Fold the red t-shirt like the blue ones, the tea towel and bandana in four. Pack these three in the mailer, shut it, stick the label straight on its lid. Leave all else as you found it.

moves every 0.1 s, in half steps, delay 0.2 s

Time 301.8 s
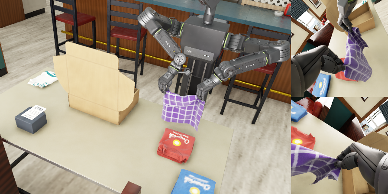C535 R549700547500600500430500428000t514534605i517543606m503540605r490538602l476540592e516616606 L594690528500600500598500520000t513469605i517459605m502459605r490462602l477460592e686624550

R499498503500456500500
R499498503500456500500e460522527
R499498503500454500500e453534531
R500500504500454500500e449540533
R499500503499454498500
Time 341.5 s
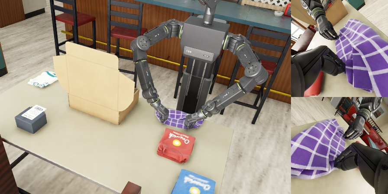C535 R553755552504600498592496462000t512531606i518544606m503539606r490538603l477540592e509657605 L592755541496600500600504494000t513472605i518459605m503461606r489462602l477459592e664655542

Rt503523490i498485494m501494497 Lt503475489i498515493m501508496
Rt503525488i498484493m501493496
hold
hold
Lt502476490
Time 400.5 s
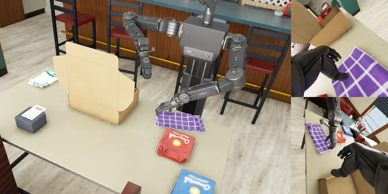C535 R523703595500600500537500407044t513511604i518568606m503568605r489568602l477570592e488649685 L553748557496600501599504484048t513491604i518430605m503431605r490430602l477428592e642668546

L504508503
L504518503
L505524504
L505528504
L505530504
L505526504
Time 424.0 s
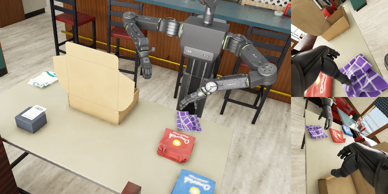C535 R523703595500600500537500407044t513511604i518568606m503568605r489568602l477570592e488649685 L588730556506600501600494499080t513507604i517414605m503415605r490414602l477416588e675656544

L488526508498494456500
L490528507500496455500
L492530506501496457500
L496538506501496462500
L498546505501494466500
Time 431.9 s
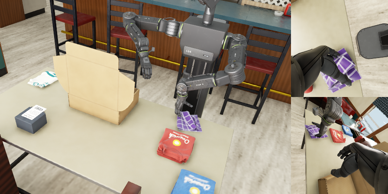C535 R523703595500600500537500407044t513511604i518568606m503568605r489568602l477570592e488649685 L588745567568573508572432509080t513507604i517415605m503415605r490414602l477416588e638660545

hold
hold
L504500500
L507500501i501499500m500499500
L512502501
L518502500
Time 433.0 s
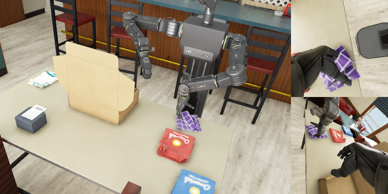C535 R523703595500600500537500407044t513511604i518568606m503568605r489568602l477570592e488649685 L592747566568573508573432509080t513507604i518414605m503414605r490414602l477416588e641661544

L530498498
L529498499
L524498499
L520498499
L513498500
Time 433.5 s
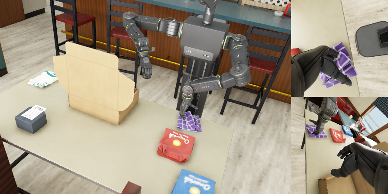C535 R523703595500600500537500407044t513511604i518568606m503568605r489568602l477570592e488649685 L597747566568573508573432509080t513507604i518414605m503414605r490414602l477416588e645660543

L509498500
hold
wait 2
L504498500
L507496501
L513494498
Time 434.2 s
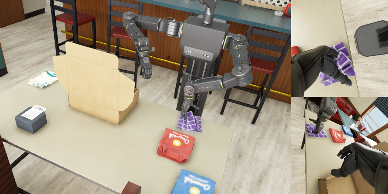C535 R523703595500600500537500407044t513511604i518568606m503568605r489568602l477570592e488649685 L598747566568573508572432509080t513507604i518414605m503414605r490414602l477416588e647660543

L518490495
L523486493
L525484492
L528482493
L529482490e527480495
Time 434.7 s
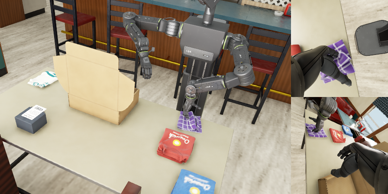C535 R523703595500600500537500407044t513511604i518568606m503568605r489568602l477570592e488649685 L601745565568573508573432509080t513507604i518414605m503414605r490414602l477416588e650659543

L529482492e525480496
L529484492e525478496
L530488494e528484497
L531490491
L534494492
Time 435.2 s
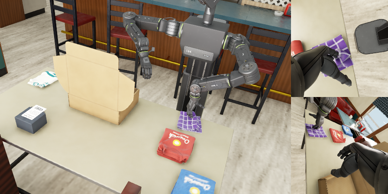C535 R523703595500600500537500407044t513511604i518568606m503568605r489568602l477570592e488649685 L607741563568573508573432509080t513507604i518414605m503414605r490414602l477416588e656655542

L534498492
L534502492
L534504492
L534504492
L532504493
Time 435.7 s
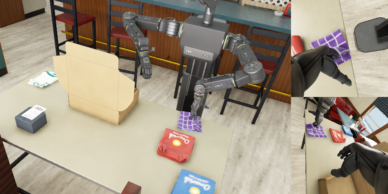C535 R523703595500600500537500407044t513511604i518568606m503568605r489568602l477570592e488649685 L613741561568573508573432509080t513507604i518414605m503414605r490414602l477416588e661654542

L532506493
L533508494
L533508494
L533508494
L534504492
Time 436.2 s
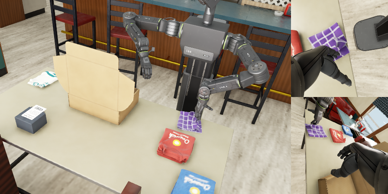C535 R523703595500600500537500407044t513511604i518568606m503568605r489568602l477570592e488649685 L619742559568573508573432509080t513507604i518414605m503414605r490414602l477416588e667654542

L534502492
L534500492
L532500493
L533500490
L533498490
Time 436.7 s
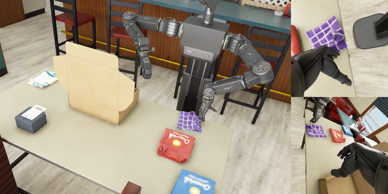C535 R523703595500600500537500407044t513511604i518568606m503568605r489568602l477570592e488649685 L626743557568573508573432509080t513507604i518414605m503414605r490414602l477416588e674653543

L532496488e537504510
L530492489e542506512
L529488490e539500511
L527482491
L521476494
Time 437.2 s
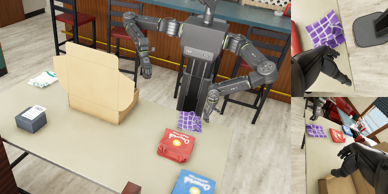C535 R523703595500600500537500407044t513511604i518568606m503568605r489568602l477570592e488649685 L631743555568573508573432509080t513507604i518414605m503414605r490414602l477416588e680654545

L520474494
L517472494
L515472495
L512472496
L510474497
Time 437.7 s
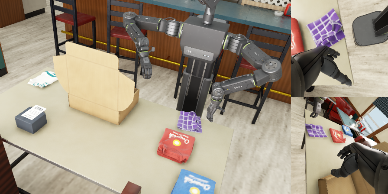C535 R523703595500600500537500407044t513511604i518568606m503568605r489568602l477570592e488649685 L635738554568573508573432509080t513507604i518414605m503414605r490414602l477416588e686651547

L508480498
L506484499
hold
hold
hold
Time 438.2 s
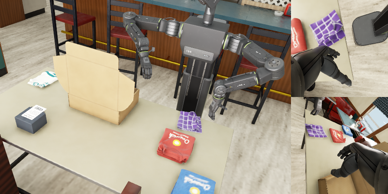C535 R523703595500600500537500407044t513511604i518568606m503568605r489568602l477570592e488649685 L637734553568573508573432509080t513507604i518414605m503414605r490414602l477416588e689649548

hold
R506502499499498498500t500497500i500503500m500503500r500503500l500503500 L503498501499500503500t500495500i499504500m500506500r500506500l500504502
R512508494496494497500 L504494500500500504500i499509500m500510500
R525516487494490496500 L509488495497500508500t500495500i500509500m500505500r500506500l500504502
R537526479490484494500 L512482492497498513500t500496500i500506499m500505500r500506500l500504502
R546534472487480491500 L515478486497496515500t500495500i500500499m500503500
R555540467485474488500 L518474482497496517500t500496500i500498500m500502500
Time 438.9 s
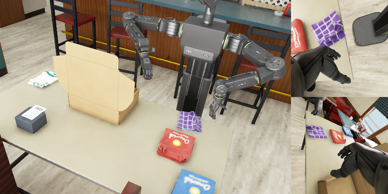C535 R525704594501600499539498408049t512509604i518570606m503570605r489571602l476573592e488648684 L637733553567574508574433509067t513502605i517423606m503422605r490420602l477420590e691649549

R560542467482472487500 L520472481498496519500t500487500i500505500m500504500
R564542467482472487500 L521470480497496520500t500497500i500501500m500501500
R565544469481472485500 L520470478497496520500t500488500i500507500m500504500
R565544469481472485500 L520470478497496520500t500505500i500498500m500499500
R565544469481472485500 L520472477497496520500
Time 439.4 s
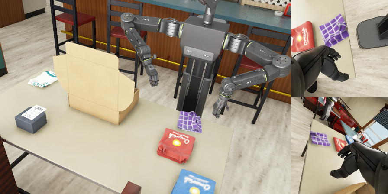C535 R535712587510599490553486417050t512508604i518570606m503570605r489571602l476573592e485648673 L640728549557582508581442512053t513492605i517427606m503425605r490424602l477423591e701647555

R565544469482472487500e499530424 L520472477497494520500
R567542468482472487500e503546431 L520472474497494520500
R568542470481472485500e510568441 L521472476497494520500
R568542470481472485500 L523472475497496520500
R569542472481472485500 L520472474497496520500
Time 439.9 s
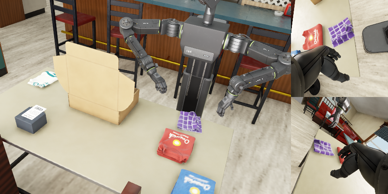C535 R548721580522596481566471431050t512508604i518570606m503570605r489571602l476573592e484652657 L643723544545589508588454516059t513496605i518425606m503425605r490424602l477423591e711646563

R569540472483474484500 L522472473497496520500
R570540474485474483500 L522472473497494520500
R570538475488476481500 L521474471496494518500
R572536479489476483500 L521474471496494518500
R573536481491478482500 L520474469496494518500
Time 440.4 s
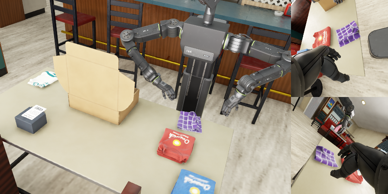C535 R564730573537590476575456451050t512508604i518570606m503570605r489571602l476573592e490674648 L647717538531595507593469520059t513496605i518425606m503425605r490424602l477423591e719647572

R573536481491478482500e551578463 L522476469496494518500
R573536481491478482500 L521474467494494519500
R573538481491476482500 L521474467494494519500
R571540482491476482500 L522472464496494518500
R569542481492478484500 L522472464496494518500
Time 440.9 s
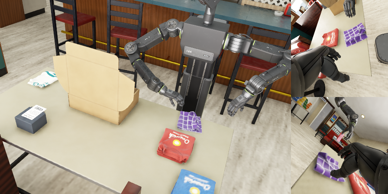C535 R577736569550584478576445464050t512508604i518570606m503570605r489571602l476573592e498687642 L651713532519598505595480524059t513496605i518425606m503425605r490424602l477423591e722648577

R562542482494484488500 L520472465494494519500
R554540484 L518474469492496520500
R539532489496496497500 L514478475493498517500
R526524494 L509482482496500513500
Re512504487 L504488491497500508500
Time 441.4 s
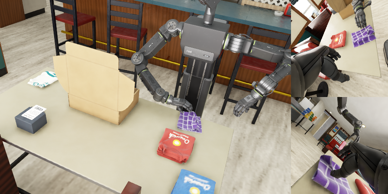C535 R591745565561577482573436477050t512508604i518570606m503570605r489571602l476573592e511700635 L655708524506600502596493528059t513496605i518425606m503425605r490424602l477423591e725648581

hold
hold
hold
hold
hold
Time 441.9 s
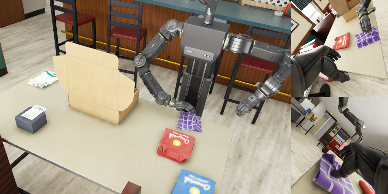C535 R595748564562577482573436479050t512508604i518570606m503570605r489571602l476573592e514702633 L656706521500600500596500529059t513496605i518425606m503425605r490424602l477423591e725648582

hold
L497498504
L496498505
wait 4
R503500501
R504500500
R510500497
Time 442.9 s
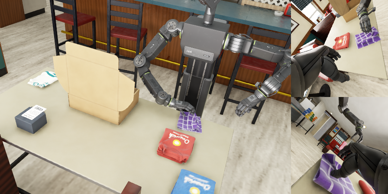C535 R595748564562577482574436478050t512508604i518570606m503570605r489571602l476573592e514702633 L655706522500600500596500529059t513496605i518425606m503425605r490424602l477423591e725648582

R513498495
R519498493
R523498493
R527498491
R527498491
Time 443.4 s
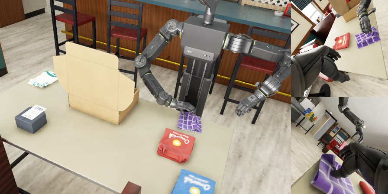C535 R597748563562577482574436478050t512508604i518570606m503570605r489571602l476573592e516702631 L655706522500600500596500529059t513496605i518425606m503425605r490424602l477423591e725648582

R523498488
R519496484
R510496479
R504494478
R499494476
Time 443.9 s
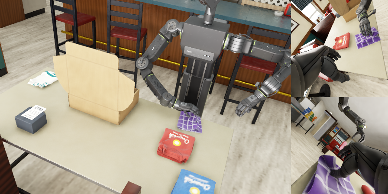C535 R602748560562577482574436479050t512508604i518570606m503570605r489571602l476573592e520703628 L655706522500600500596500529059t513496605i518425606m503425605r490424602l477423591e725648582

R498494474
R497496472
R495496473
R494498476
R495498478
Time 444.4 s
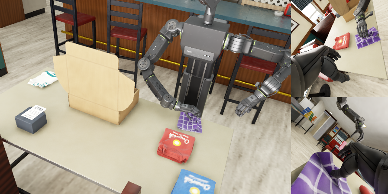C535 R602747554562577482574436479050t512508604i518570606m503570605r489571602l476573592e522703624 L655706522500600500596500529059t513496605i518425606m503425605r490424602l477423591e725648582

R495498485
R496498488
hold
hold
hold
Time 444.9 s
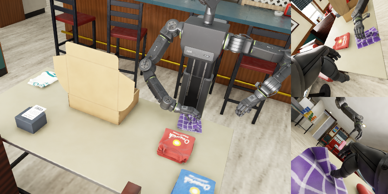C535 R601747550562577482574436478050t512508604i518570606m503570605r489571602l476573592e524703622 L655706522500600500596500529059t513496605i518425606m503425605r490424602l477423591e725648582

hold
hold
hold
R497498504502500504500t500498500i500502500m500502500r500502500l500502500e492490493
R498494505504500507500t500492500i500508500m500508500r500507500l500506498e486482489
R497490508505502515500r500508500l500506498e474470484
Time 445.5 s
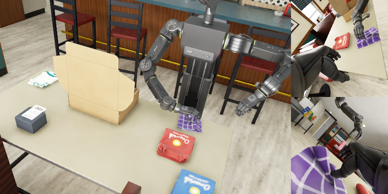C535 R601747550561577482574436478050t512508604i518571606m503571605r489572602l476573592e524702622 L655706522500600500596500529059t513496605i518425606m503425605r490424602l477423591e725648582

R499486512507502523500l500505498e466454477
R500484513509504531500e459434465
R504482516510504537500
R507486519511504539500
R510490520514504540500
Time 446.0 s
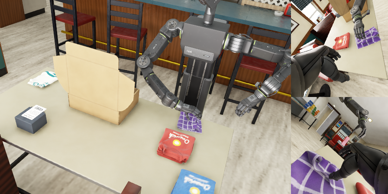C535 R601745552548587485583450474065t512500604i518578606m503578605r489579602l476580590e517693616 L655706522500600500596500529059t513496605i518425606m503425605r490424602l477423591e725648582

R515494521514504540500
R521496523514504540500
R521502523515504542500
R517508520515506542500
R507518514513504538500
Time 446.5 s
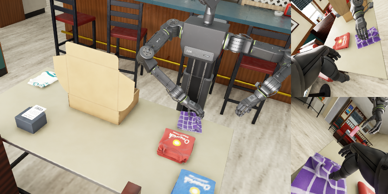C535 R604744555525597492591474469066t512500604i518578606m503578605r489579602l476580590e517672602 L655706522500600500596500529059t513496605i518425606m503425605r490424602l477423591e725648582

R500526509510504533500
R497526504507502523500
R497520504505500515500
hold
hold
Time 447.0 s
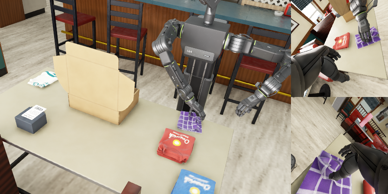C535 R605749558502600499594498465066t512500604i518578606m503578605r489579602l476580590e541648586 L656706522500600500596500529059t513496605i518425606m503425605r490424602l477423591e725648582

hold
hold
R498494501t500503500i500498500m500497500r500497500l501491502
R495488498t500508500i500493500m500491500r500492500l501489502
R487474496t500511500i500489500m500489500r500488500
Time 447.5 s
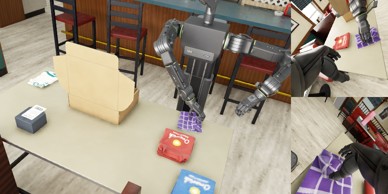C535 R605750558500600500594500465065t512501604i518578606m503578605r489579602l476578590e542647586 L655706522500600500596500529059t513496605i518425606m503425605r490424602l477423591e725648582

R478464493499498498500t500504500i500499500m500499500r500494500l500499501
R463466490498494496500t501511500i500496500m500498500r500495500l500499500
R447474489497492495500t500502500i500497500m500497500e395554545
R432486494497490495500t500504500i500497500m500497500e382576560
R423494499497490495500t500512498i500492499m500494499e392582566
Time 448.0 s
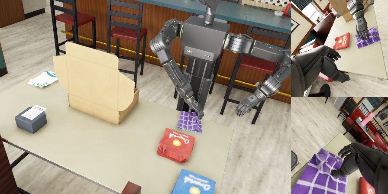C535 R600744556502600500595498468044t513513605i518570606m503570605r489568602l477569592e532648589 L656706522500600500596500529059t513496605i518425606m503425605r490424602l477423591e725648582

R420500505498490496500t500502500i500499500m500499500
R421504509500490496500t500498500i500499500
R427516510500492496500
R434528511500492496500
R451540509t500498500
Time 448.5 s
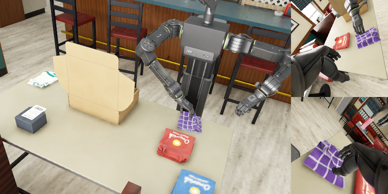C535 R585744556505600499597495474040t513514604i518566606m503567605r489568602l477569592e513662601 L655706522500600500596500529059t513496605i518425606m503425605r490424602l477423591e725648582

R471546508498496496500 L499498503
R485540505
R494532505
hold
R499508503
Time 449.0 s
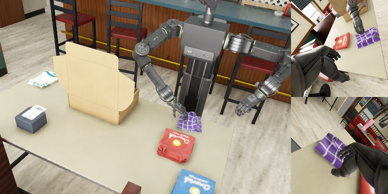C535 R579752557507600499597493477042t513512604i518566606m503567605r489568602l477569592e511671607 L655706522500600500596500529059t513496605i518425606m503425605r490424602l477423591e725648582

hold
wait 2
R499502503
R499506503
R499510503
R499510503
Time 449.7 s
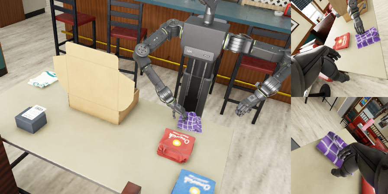C535 R579753557507600498597493477042t513512604i518566606m503567605r489568602l477569592e511672607 L656706522500600500596500529059t513496605i518425606m503425605r490424602l477423591e725648582

hold
hold
hold
R503500501t500503500i500497500m500497500r500497500l500497500
R506500499t500505500i500495500m500495500r500495500l500494500
R509500500i500494500m500495500r500495500e508496489
